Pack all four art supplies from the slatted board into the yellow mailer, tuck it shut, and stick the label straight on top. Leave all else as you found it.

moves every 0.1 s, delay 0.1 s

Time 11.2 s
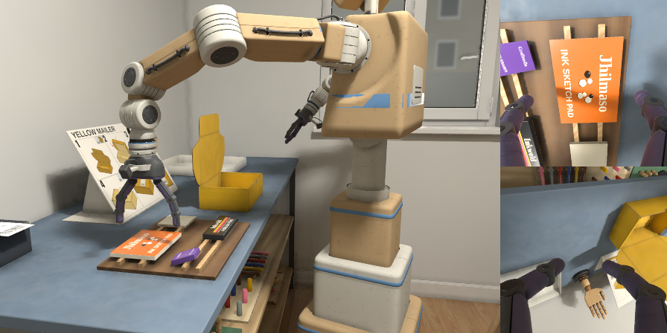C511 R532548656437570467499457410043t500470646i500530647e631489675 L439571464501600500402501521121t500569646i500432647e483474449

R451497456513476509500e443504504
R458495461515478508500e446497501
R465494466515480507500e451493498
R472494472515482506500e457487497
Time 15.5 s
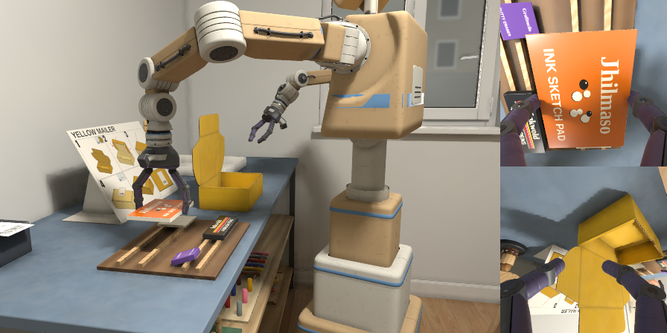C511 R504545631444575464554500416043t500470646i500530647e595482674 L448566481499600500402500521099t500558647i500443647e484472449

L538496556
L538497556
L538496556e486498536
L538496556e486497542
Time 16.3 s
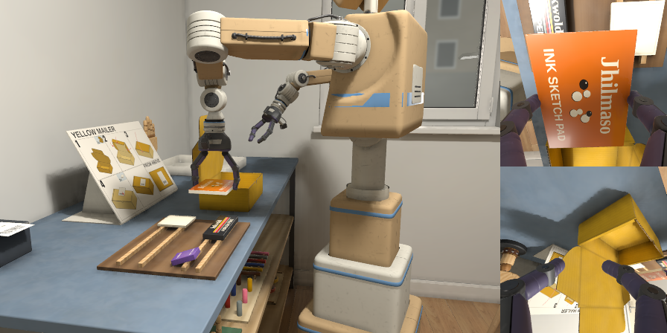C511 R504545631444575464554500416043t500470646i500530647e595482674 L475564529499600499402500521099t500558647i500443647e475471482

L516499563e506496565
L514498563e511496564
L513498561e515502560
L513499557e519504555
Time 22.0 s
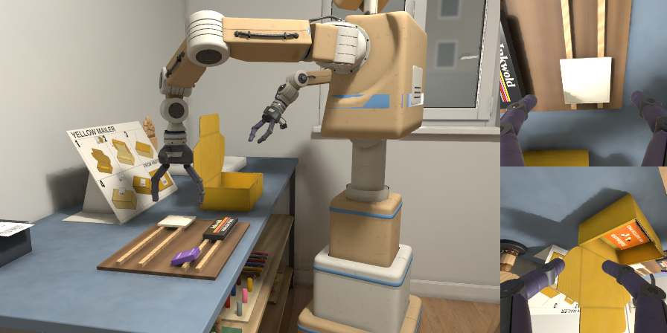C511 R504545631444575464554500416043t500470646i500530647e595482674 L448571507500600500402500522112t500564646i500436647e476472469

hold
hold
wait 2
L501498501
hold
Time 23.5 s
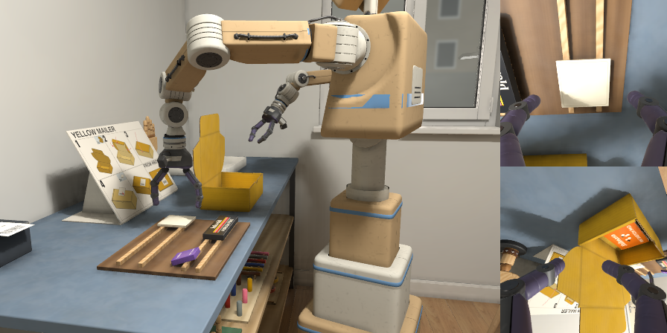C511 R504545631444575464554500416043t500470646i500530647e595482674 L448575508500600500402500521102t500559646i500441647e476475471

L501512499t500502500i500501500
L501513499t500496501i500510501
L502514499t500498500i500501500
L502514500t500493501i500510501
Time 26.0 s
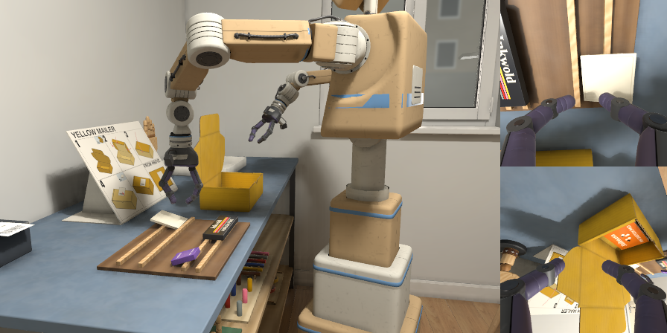C511 R504545631444575464554500416043t500470646i500530647e595482674 L455569511499600501402499521029t500527644i500482643e476471469

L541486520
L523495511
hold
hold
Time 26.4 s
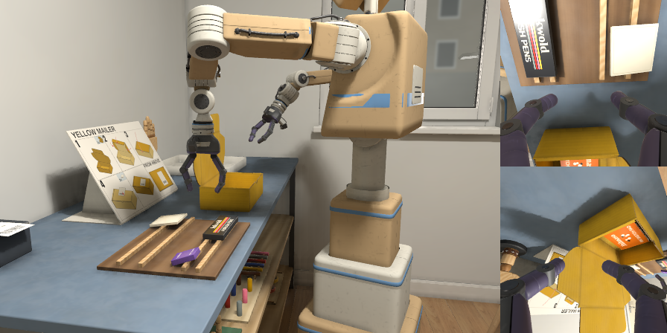C511 R504545631444574464554500416043t500470646i500530647e595482674 L465565517499600500402499521064t500541646i500460647e476470470

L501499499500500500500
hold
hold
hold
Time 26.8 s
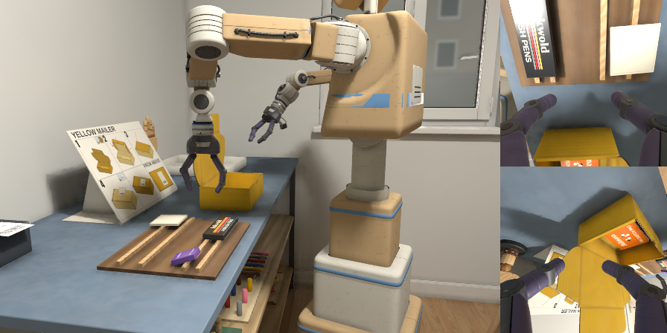C511 R504545631444575464554500416043t500470646i500530647e595482674 L465565516499600500402499521064t500541646i500460647e476470470

L497499499500495500500t500508500i500492500
L493500498500488500500t500516500i500484500
L488501498499481499500
L484502497499476499500
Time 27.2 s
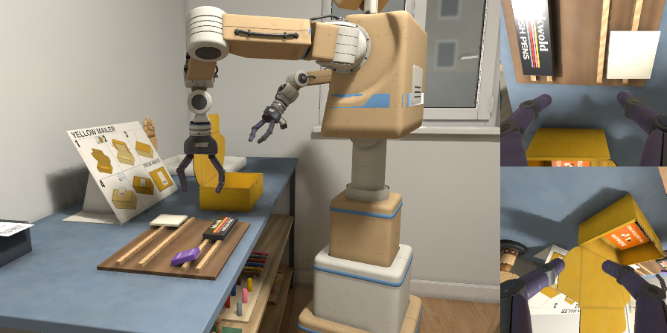C511 R504545631444575464554500416043t500470646i500530647e595482674 L463566516499600500401499511085t500552647i500450647e476470470

L482503497498473499500
L481503497498471499500
L480502497498470499500
L481503496499471499500
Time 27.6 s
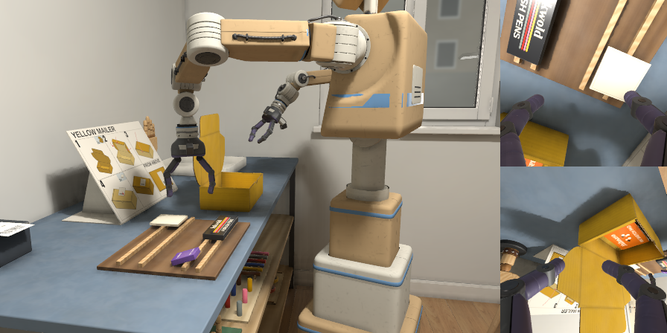C511 R504545631444575464554500416043t500470646i500530647e595482674 L455567515503600497404502471096t500557646i500444647e475472474

L480503496499470499500
L480503496498470499500
L480502496498470499500
L481503497498471500500
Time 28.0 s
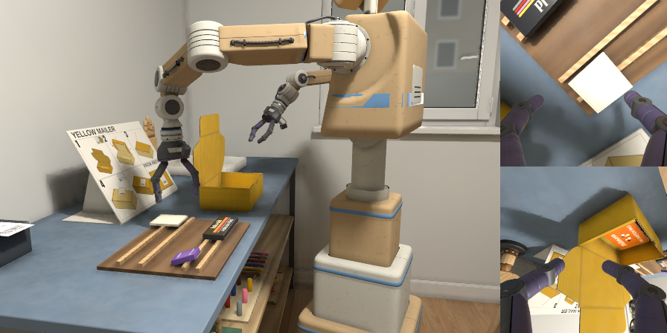C511 R504545631444575464554500416043t500470646i500530647e595482674 L446569513506600497426503433096t500557646i500444647e475476479

L481503496498471500500
L481503496498471499500
L484502497499475499500
L488501497499480500500e505510530
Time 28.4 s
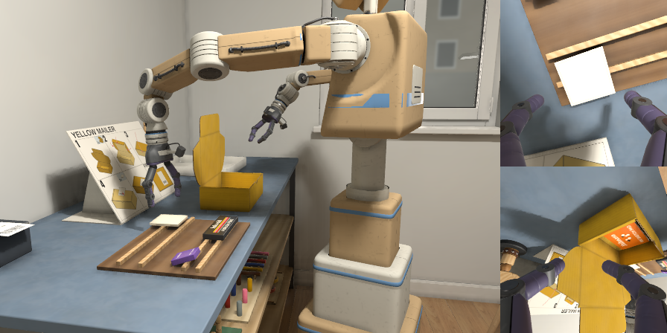C511 R504545631444575464554500416043t500470646i500530647e595482674 L437571512510599498463502407096t500557646i500444647e476481492

L492500498499487501500e504506522
L495499498499491501500e504505517
hold
hold
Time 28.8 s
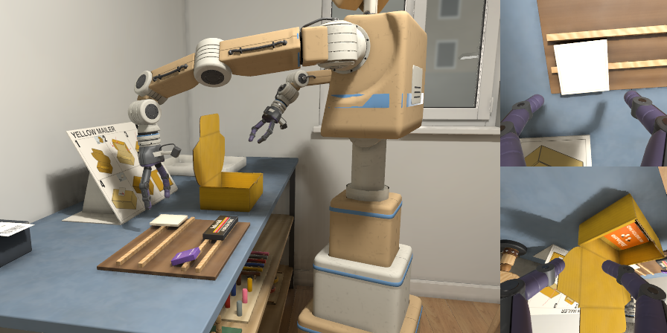C511 R504545631444574464554500416043t500470646i500530647e595482674 L434572512510599498477501403096t500557646i500444647e477483498

hold
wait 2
L504498498
L505498498
L505498498
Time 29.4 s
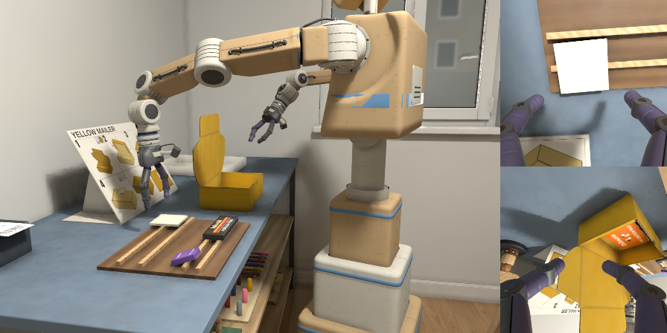C511 R504545631444574464554500416043t500470646i500530647e595482674 L434572511510599498477500403096t500557646i500444647e476482497

hold
hold
hold
L506507498501498502500
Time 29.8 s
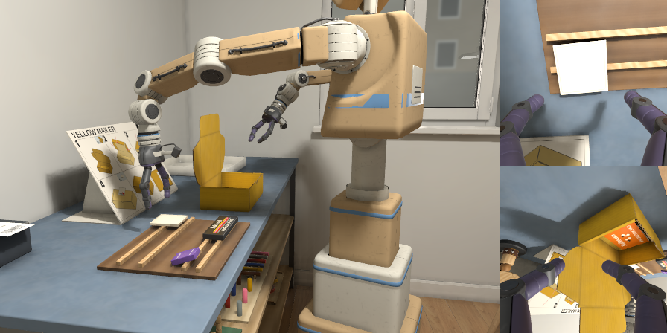C511 R504545631444575464554500416043t500470646i500530647e595482674 L434572511510600498477501403096t500557646i500444647e476482496

L507515498501497505500
L506518497501496507500
L505517498501497507500
L504516499501498505500
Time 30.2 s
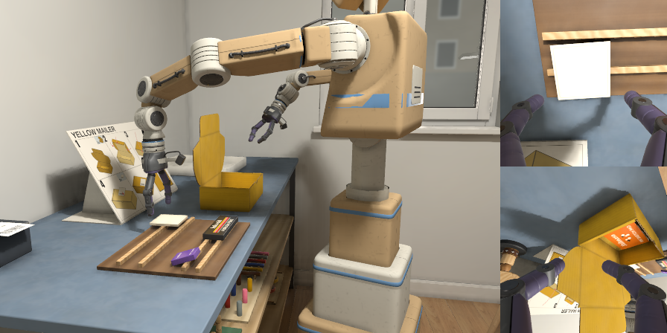C511 R504545631444574464554500416043t500470646i500530647e595482674 L435578511503600499481500402096t500557646i500444647e475485485

L503514500
L502512500
L502510500
hold
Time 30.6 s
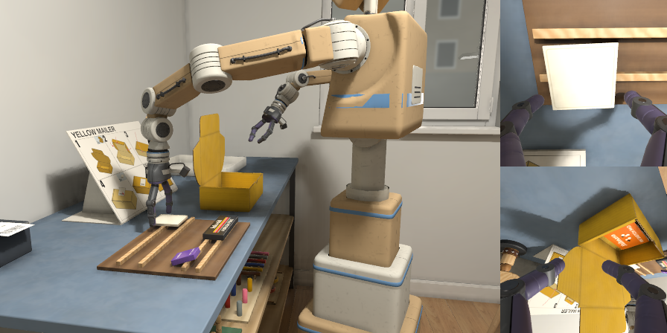C511 R504545631444575464554500416043t500470646i500530647e595482674 L436584511500600500482500402096t500557646i500444647e476487484

L502500499
hold
hold
hold
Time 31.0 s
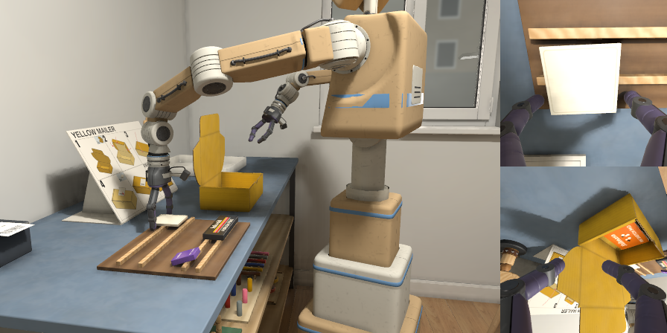C511 R504545631444575464554500416043t500470646i500530647e595482674 L436585511500600500482500402096t500557646i500444647e476489485

hold
L501499500
L500499500
hold
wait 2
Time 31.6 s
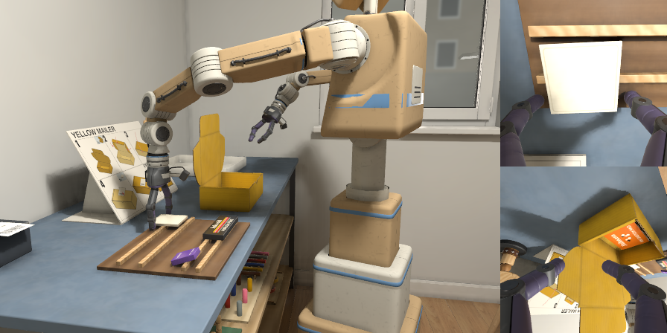C511 R504545631444575464554500416043t500470646i500530647e595482674 L436586511500600500482500402096t500557646i500444647e476489486

Lt500486500i500511500
hold
Li500511500
Lt500503500i500499500
Lt500501500i500511500
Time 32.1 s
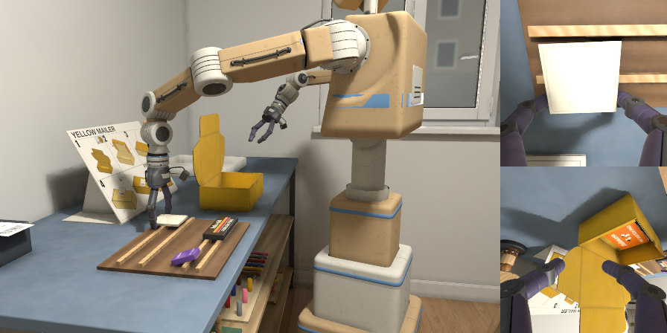C511 R504545631444575464554500416043t500470646i500530647e595482674 L435586511500600500482500402078t500546647i500452647e476489486

Lt500492500i500523498
Lt500483499i500532495
Lt500481498i500527495
L502494499t500475496i500530493
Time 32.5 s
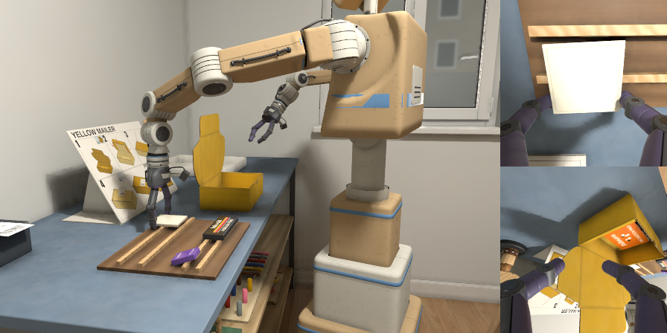C511 R504545631444575464554500416043t500470646i500530647e595482674 L436586511500600500482500402074t500549647i500458647e476489486

L502488499i500530493
L504477500500503500500i500531493
L509467501500508500500t500478497i500533493
L516463503500515500500
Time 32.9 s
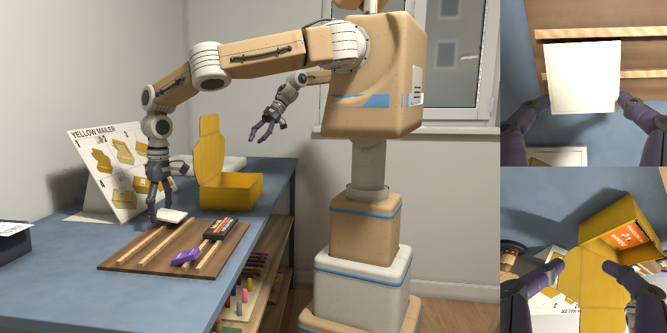C511 R504545631444575464554500416043t500470646i500530647e595482674 L437578511499600500477500403074t500546646i500456647e475484481

L525465505500523499500
L528472506500529499500e501477487
L526484506500530499500e499482495
L525492506500531499500e501489497
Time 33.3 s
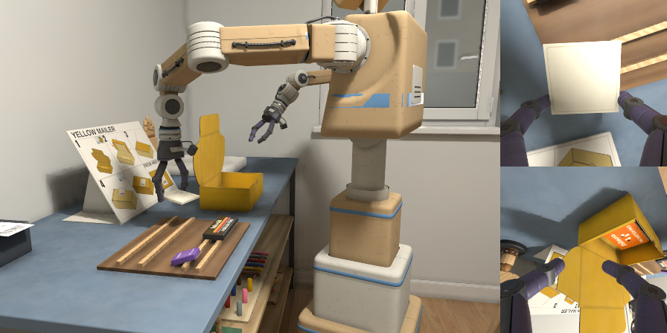C511 R504545631444574464554500416043t500470646i500530647e595482674 L445567513499600500447500415074t500546646i500456647e475476475

L525496505500530499500e499494497
L525496506500531499500
L527496506500531499500
L528496506500531500500
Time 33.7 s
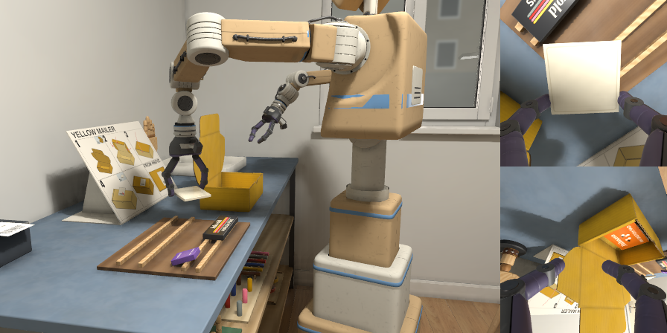C511 R504545631444574464554500416043t500470646i500530647e595482674 L456566516500600500413500450074t500546646i500456647e476472472

L527497506500530500500
L526497507500530500500
L524497508500530499500
L524497511500530499500
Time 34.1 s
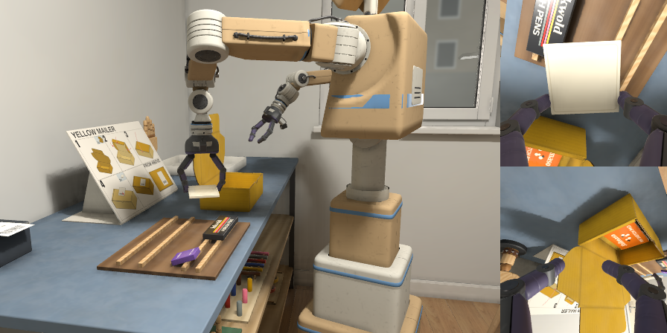C511 R504545631444575464554500416043t500470646i500530647e595482674 L466565519499600500401499487074t500546646i500456647e476471472

L522498514500527500500
L522498526500520500500e498498529
L521498543500510499500e499498547
L520498557
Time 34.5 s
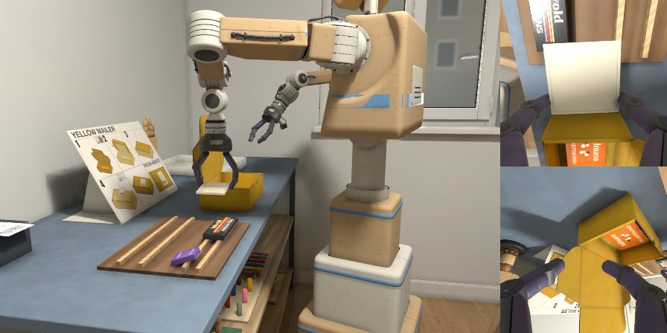C511 R504545631444575464554500416043t500470646i500530647e595482674 L475565530500600500402500521074t500546646i500456647e475470483

L517499563
L515499563
L514499561
L512499553
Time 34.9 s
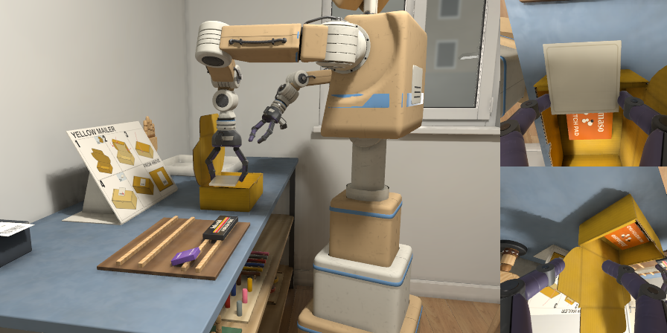C511 R504545631444575464554500416043t500470646i500530647e595482674 L481565554501600500402501521074t500546646i500456647e477471503

L510498544
L508498532
L505499521
L502499510
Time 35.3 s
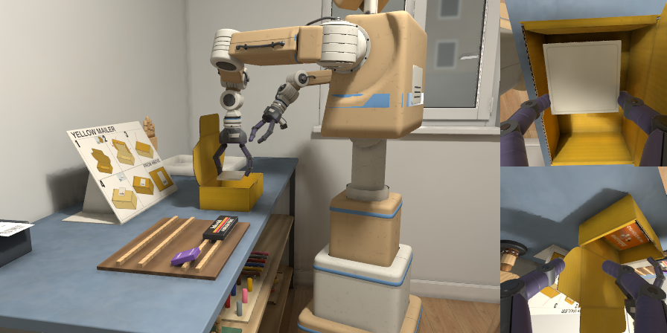C511 R504545631444574464554500416043t500470646i500530647e595482674 L485565571501600500402501521074t500546646i500456647e485473521

L501498503
hold
hold
hold
hold
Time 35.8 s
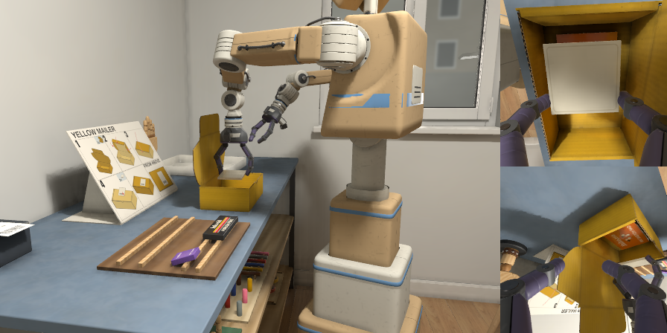C511 R504545631444574464554500416043t500470646i500530647e595482674 L485565573501600500402500521074t500546646i500456647e487473524

L500499498500500501500
L499499497
hold
hold
hold
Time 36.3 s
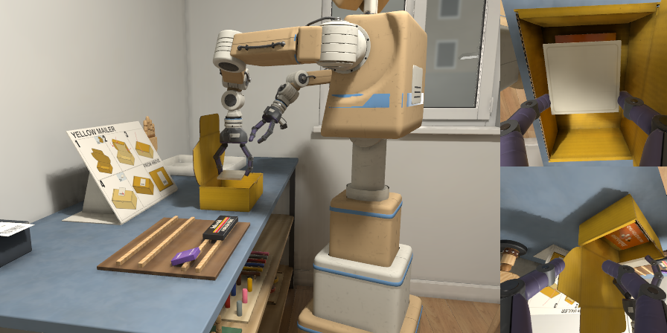C511 R504545631444574464554500416043t500470646i500530647e595482674 L484565573500600500402500521074t500546646i500456647e487473524

L501507502
L501516506
L501524510
L500527511
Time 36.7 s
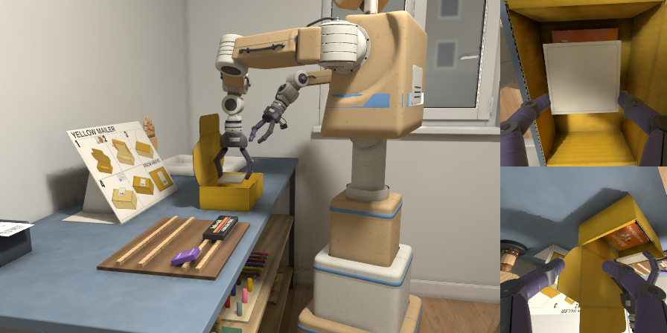C511 R504545631444574464554500416043t500470646i500530647e595482674 L484572576500600500402500521074t500546646i500456647e489478527

L500527509
L499524504
L499517501
L499512499
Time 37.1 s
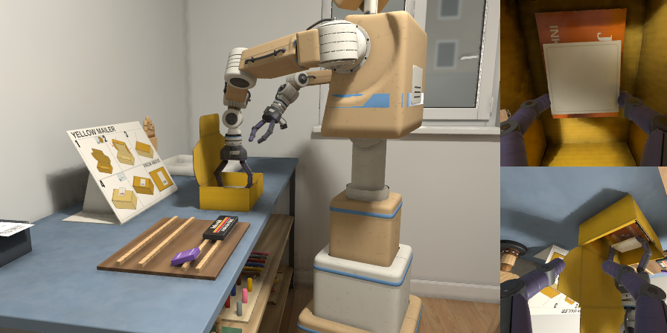C511 R504545631444574464554500416043t500470646i500530647e595482674 L484581579500600500402500521074t500546646i500456647e494484532

L501508499
L501506498
hold
L500500498
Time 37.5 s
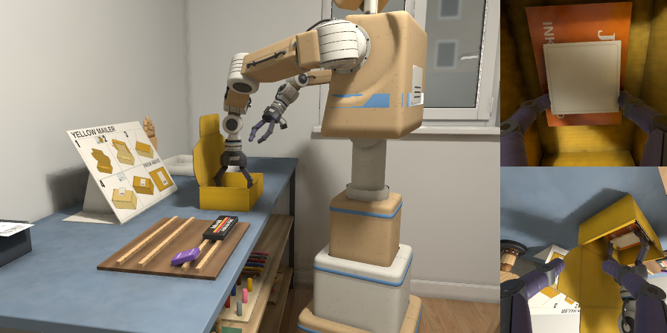C511 R504545631444574464554500416043t500470646i500530647e595482674 L484585579500600500402500521074t500546646i500456647e495488533

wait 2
L501498498t500484499i500525496
Lt500494500i500509500
L501497498t500501500i500499500
L501495498t500503500i500497500
L501488497t500505500i500495500
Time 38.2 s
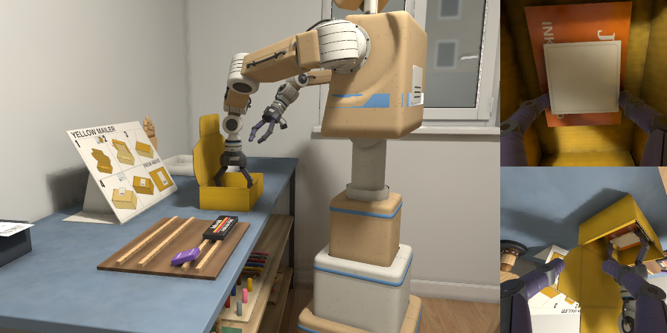C511 R504545631444574464554500416043t500470646i500530647e595482674 L484585579500600500402500521078t500549646i500454647e495487533

L502479495t500505500i500493500
L502469488t500503500i500495500
L501463479t500501500e480471479
L498463465t500499500
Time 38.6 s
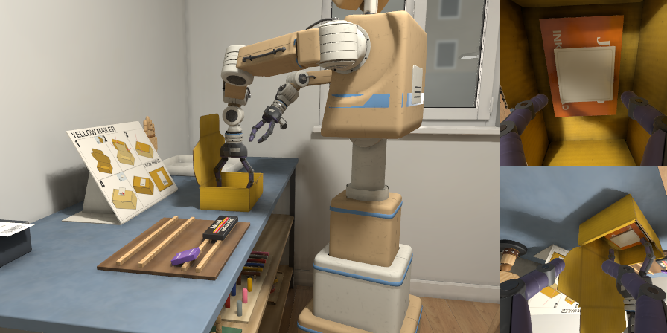C511 R504545631444574464554500416043t500470646i500530647e595482674 L484576576499600500402499521088t500553646i500449647e491482529

L496470453
L492482445
L489492440
L488497438
